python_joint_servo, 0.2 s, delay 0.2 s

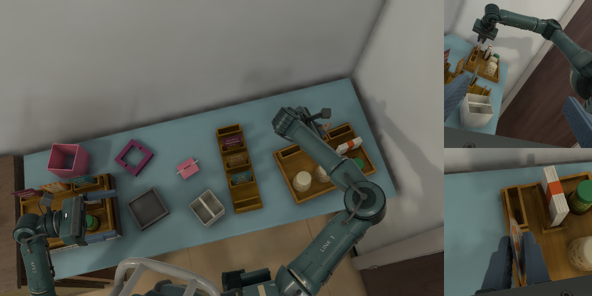R joints 109 60 -123 87 -115 89 109, 499 -520 127, 5 -61 -79, -99 -15 5, 14. L joints 22 30 0 123 -65 78 -19, 356 104 288, -3 -100 -7, -95 1 32, 110. Torso joints 398. Base. Camera 89 -195 1236, 36 -1 -93, -23 -97 -7
right.servo_j([1.898, 1.045, -2.142, 1.522, -2.011, 1.545, 1.906])
right.gripper.move(0.014)
left.servo_j([0.391, 0.525, 0.004, 2.154, -1.135, 1.370, -0.333])
left.gripper.move(0.110)
torso.move(0.398)
base.move(0.000, 0.000, 0.000)

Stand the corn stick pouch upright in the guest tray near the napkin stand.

right.servo_j([1.880, 1.040, -2.145, 1.520, -2.022, 1.529, 1.925])
right.gripper.move(0.013)
